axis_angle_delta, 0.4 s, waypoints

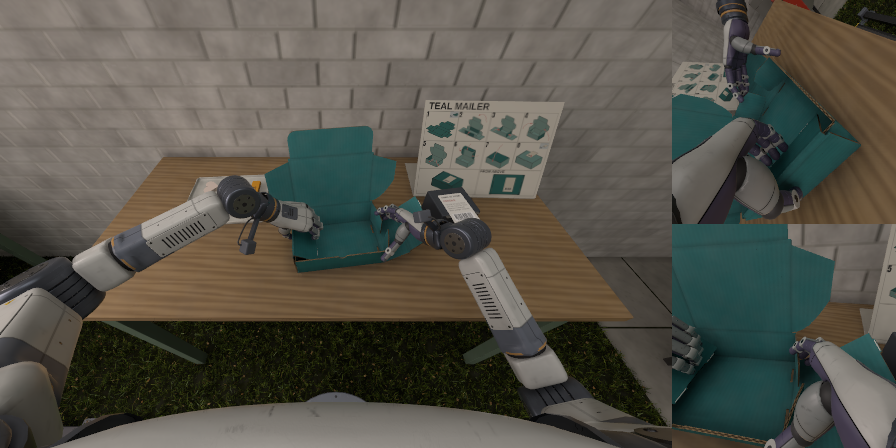R 522 -119 848, 3 64 -76, 100 0 4, 96, tips 16 -25 115, 22 119 115, 3 123 114, -12 119 114, -28 115 94. L 531 97 835, 28 2 -96, -6 100 0, 47, tips 15 -18 124, 20 -82 125, 3 -78 124, -12 -76 122, -28 -78 109. Base. Head 0 50. Camera 126 0 1366, 64 0 -76, 0 -100 0

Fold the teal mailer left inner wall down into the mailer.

right position: 0.2 0.0 0.0; rotation: 0.04 0.94 -0.35 0.4; thumb: -0.1 0.4 0.2; index: -0.1 -0.3 0.2; middle: 0.1 -0.4 0.3; ring: -0.1 -0.3 0.2; little: 0.0 -0.2 0.1
left position: 0.0 0.0 0.0; rotation: 0.61 0.76 -0.22 0.2; gripper: 4.5; thumb: 0.0 -0.1 0.0; index: 0.0 0.1 0.0; middle: 0.0 0.0 0.0; ring: 0.0 0.0 0.0; little: 0.0 0.0 0.0
base: 0.0 0.0 0.0
